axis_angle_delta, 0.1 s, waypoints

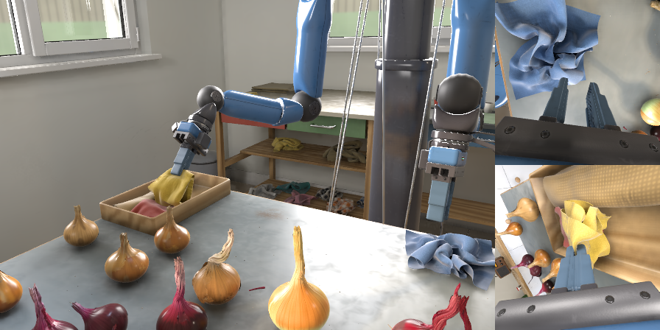R 539 -349 98, 68 5 -73, -73 -4 -68, 3. L 461 265 102, 28 0 -96, 96 0 28, 29. Base. Camera 1262 435 452, -75 -58 -31, -60 80 -3

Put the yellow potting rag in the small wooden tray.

right position: -0.8 -0.1 -1.1; rotation: -0.15 0.99 -0.02 1.3; gripper: 0.3
left position: -0.1 -0.1 0.1; rotation: 0.71 -0.49 -0.51 0.4
base: 0.0 0.0 0.0
